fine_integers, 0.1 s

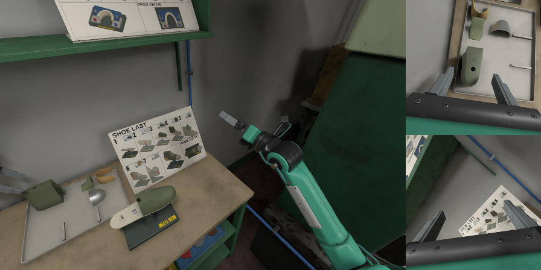R 607 -242 381, 91 40 7, 34 -67 -66, 110. L 709 555 159, 19 -52 -83, -94 -34 0, 71. Base. Head -14 37. Camera 139 -20 707, 77 -20 -61, -25 -97 0
60720,-24223,38063,-17105,2655,-15660,11000,70852,55510,15938,22249,-15693,6786,7118,0,0,0,-2494,6514

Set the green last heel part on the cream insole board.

60717,-24179,38088,-17105,2655,-15661,11000,71301,54325,13953,22260,-15528,6835,6318,8,0,-1,-2491,6515
